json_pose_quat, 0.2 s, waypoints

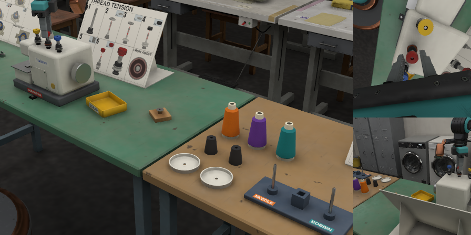R 454 -209 249, 0 0 -100, 95 30 0, 33. Camera -930 -1293 819, 81 34 -47, 39 -92 0
{"arm": {"position": [0.454, -0.209, 0.249], "rotation": [0.001, -0.593, -0.805, -0.001], "gripper": 0.033}}

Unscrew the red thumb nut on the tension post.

{"arm": {"rotation": [-0.002, -0.795, -0.607, 0.002]}}
